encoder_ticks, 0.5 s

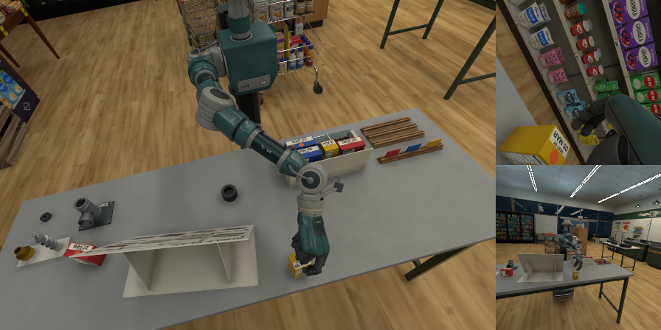R joints 99 1 -120 47 72 -60 39, 769 -23 942, 8 -46 -88, 98 18 0, 52, tips 15 13 124, 24 80 125, 6 81 125, -10 40 66, -21 39 60. Torso joints 649. Base. Camera 954 -139 1603, -63 6 -78, 22 97 -11
3176,2054,683,2578,2862,1366,2492,52,15,13,124,24,80,125,6,81,125,-10,40,66,-21,39,60,649,0,0,2048

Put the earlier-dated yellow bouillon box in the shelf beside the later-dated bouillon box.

3127,2037,672,2552,2824,1378,2534,65,15,7,124,24,86,125,6,87,125,-10,40,66,-21,39,60,649,0,0,2048
